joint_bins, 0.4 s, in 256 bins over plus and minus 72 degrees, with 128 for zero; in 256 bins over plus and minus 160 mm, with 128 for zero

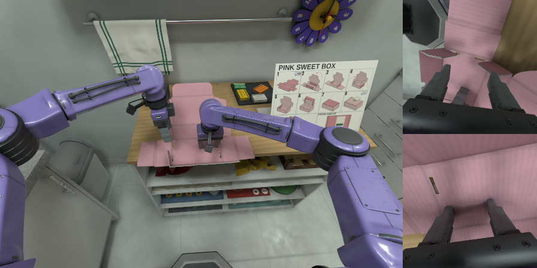R joints 83 24 88 86 -74 -96 89, 556 -58 867, 15 1 -99, -4 100 0, 60. L joints 105 26 71 77 -36 -97 -10, 555 99 956, -11 -11 -99, 99 7 -11, 66. Torso joints 728. Base. Camera 124 -4 1440, 65 -4 -76, -5 -100 0

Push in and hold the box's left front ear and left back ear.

128 128 128 128 128 128 128 163 128 125 126 126 129 125 128 255 128 128 128 128
